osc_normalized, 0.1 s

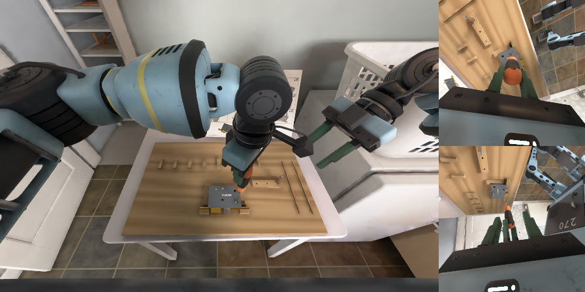R 424 -213 1006, -23 63 -74, -94 -35 0, 46. L 402 -57 964, 0 0 -100, -78 62 0, 32. Base. Head 0 48. Camera 203 0 1280, 67 0 -74, 0 -100 0

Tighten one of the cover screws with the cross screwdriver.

[0.000, 0.000, 0.000, 0.000, 0.000, 0.000, 0.17, 0.005, 0.000, -0.001, 0.002, -0.003, 0.348, 0.64, 0.000, 0.000, 0.000, 0.000, 0.000]
